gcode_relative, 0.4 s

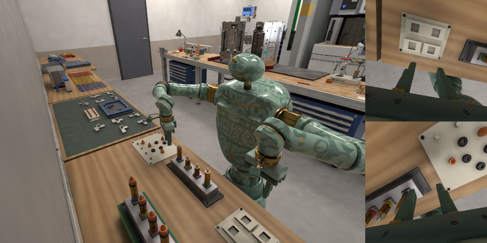R 465 -167 134, 0 1 -100, -27 -96 -1, 40. L 424 339 209, 0 -1 -100, 1 -100 1, 40. Base. Camera 865 565 700, -49 -73 -48, -82 57 -2

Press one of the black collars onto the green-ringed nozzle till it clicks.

T1 G91 G1 X17.9 Y-72.3 Z-56.2 A-0.1 B-0.1 C3.1 S40.1
